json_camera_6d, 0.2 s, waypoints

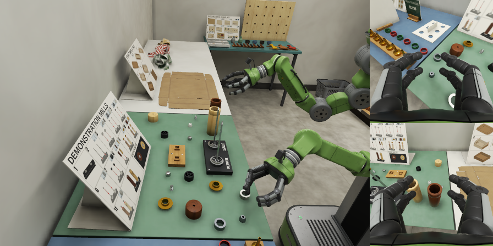R 209 -178 1189, -92 38 13, -10 -52 85, 70, tips 18 -43 147, 18 43 147, -18 44 147, -18 -43 147. L 211 217 756, -75 63 -22, -58 -45 68, 35, tips 18 26 147, 18 -26 147, -18 -26 147, -18 26 146. Base. Camera 1480, 5 -85 -52
{"right": {"position": [0.209, -0.178, 1.189], "rotation": [-0.390, -0.762, -0.517, -0.101, -0.523, 0.846], "gripper": 0.070, "thumb": [0.018, -0.043, 0.147], "index": [0.018, 0.043, 0.147], "middle": [-0.018, 0.044, 0.147], "ring": [-0.018, -0.043, 0.147]}, "left": {"position": [0.211, 0.217, 0.756], "rotation": [-0.324, -0.634, -0.703, -0.581, -0.453, 0.676], "gripper": 0.035, "thumb": [0.018, 0.026, 0.147], "index": [0.018, -0.026, 0.147], "middle": [-0.018, -0.026, 0.147], "ring": [-0.018, 0.026, 0.146]}, "base": [0.000, 0.000, 0.000]}

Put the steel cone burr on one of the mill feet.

{"right": {"position": [0.203, -0.175, 1.190], "rotation": [-0.394, -0.761, -0.516, -0.101, -0.522, 0.847], "gripper": 0.070, "thumb": [0.018, -0.043, 0.147], "index": [0.018, 0.044, 0.147], "middle": [-0.018, 0.044, 0.147], "ring": [-0.018, -0.042, 0.147]}, "left": {"position": [0.206, 0.221, 0.757], "rotation": [-0.329, -0.632, -0.702, -0.581, -0.450, 0.678], "gripper": 0.035, "thumb": [0.018, 0.025, 0.147], "index": [0.018, -0.025, 0.147], "middle": [-0.018, -0.025, 0.147], "ring": [-0.018, 0.025, 0.146]}, "base": [0.001, 0.000, 0.000]}
